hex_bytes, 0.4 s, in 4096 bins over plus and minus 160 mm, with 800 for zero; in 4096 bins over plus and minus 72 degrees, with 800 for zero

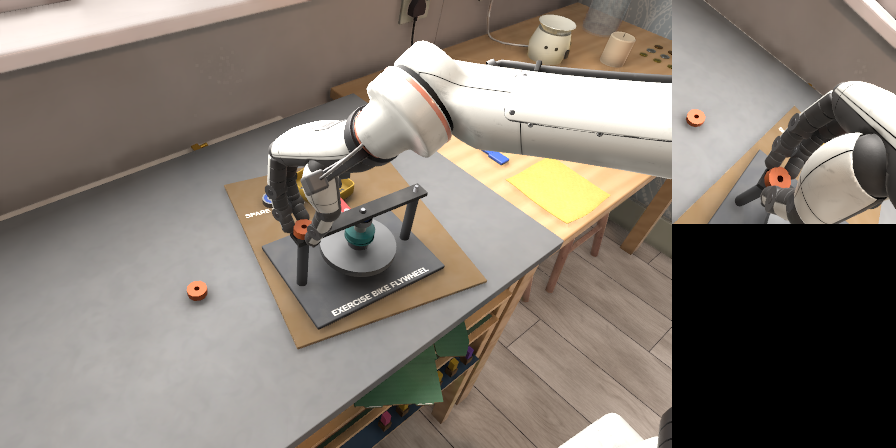R -7 499 498, -1 100 0, -65 0 76, 19, tips 23 46 177, 35 85 178, 8 87 178, -14 61 80, -32 60 72. Base. Camera 641, 5 70 71, 100 -7 0

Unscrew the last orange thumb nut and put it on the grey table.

8028148058068067E9D1D7FE7CF8077FC83A8018028518047F37FF800800800800800800800
